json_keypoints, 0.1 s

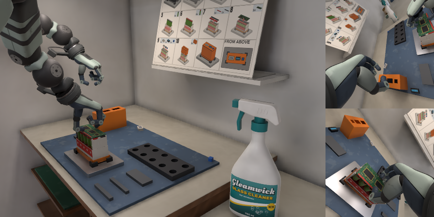R 448 52 103, 0 0 -100, 100 5 0, 16, tips 14 18 90, 14 58 91, 6 36 62, -8 34 55. L 545 265 185, 1 0 -100, -70 71 -1, 10, tips 15 -23 91, 14 -55 92, 5 -36 63, -8 -34 55. Base. Camera 192 -672 378, 55 79 -28, 81 -58 -2
{"right": {"points": [448.2, 51.8, 223.4, 430.1, 51.1, 103.3, 466.4, 53.0, 103.4], "thumb": [13.8, 18.4, 90.0], "index": [14.3, 58.4, 91.1], "middle": [5.6, 36.1, 61.9], "ring": [-8.2, 33.9, 55.2]}, "left": {"points": [544.5, 265.4, 304.9, 534.7, 275.8, 184.8, 556.0, 254.3, 185.0], "thumb": [14.6, -23.1, 90.8], "index": [14.5, -55.4, 91.9], "middle": [5.5, -36.4, 62.5], "ring": [-8.2, -33.6, 55.3]}, "base": [0.0, 0.0, 0.000]}

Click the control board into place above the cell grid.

{"right": {"points": [447.4, 51.6, 220.1, 429.5, 50.9, 100.1, 465.6, 53.0, 100.1], "thumb": [13.8, 19.4, 90.1], "index": [14.0, 60.1, 91.4], "middle": [5.6, 36.5, 61.6], "ring": [-8.2, 33.9, 55.3]}, "left": {"points": [544.5, 265.8, 304.9, 534.6, 276.1, 184.8, 555.9, 254.6, 185.0], "thumb": [14.7, -22.9, 90.8], "index": [15.2, -55.5, 91.7], "middle": [5.5, -36.5, 62.7], "ring": [-8.2, -34.3, 54.7]}, "base": [-0.1, 0.2, 0.000]}
